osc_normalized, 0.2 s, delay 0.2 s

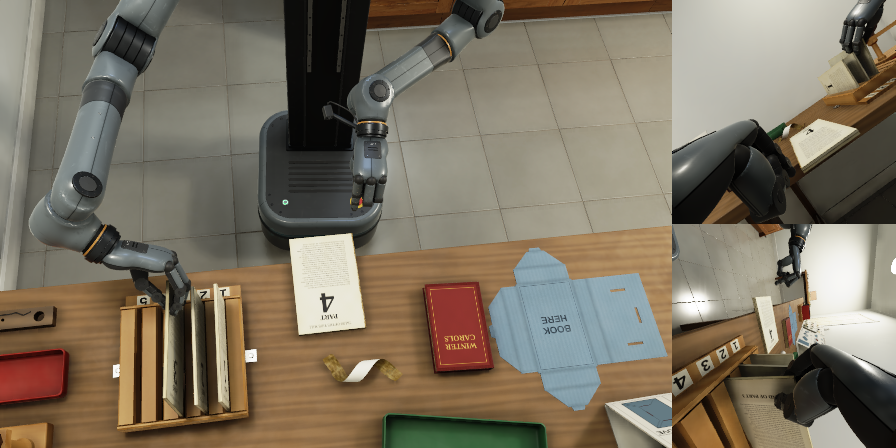R 706 -297 999, 65 20 -73, -23 97 7, 0, tips 18 43 121, 25 59 124, 6 58 125, -14 58 122. L 479 48 908, 50 -8 -86, -86 -3 -50, 0, tips 23 -44 80, 24 -47 124, 6 -44 75, -13 -40 67. Base. Camera 1006 -71 1975, -41 6 -91, 3 100 5

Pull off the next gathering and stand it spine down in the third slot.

[0.008, -0.002, -0.031, 0.011, 0.026, 0.000, 1.00, 0.000, 0.000, 0.000, 0.000, 0.000, 0.000, 0.000, 0.000, 0.000, 0.000, 0.000, 0.000, 0.000, 0.000, 0.000, 0.000, 0.000, 0.000, 1.00, 0.000, 0.000, 0.000, 0.000, 0.000, 0.000, 0.000, 0.000, 0.000, 0.000, 0.000, 0.000, 0.000, 0.000, 0.000]
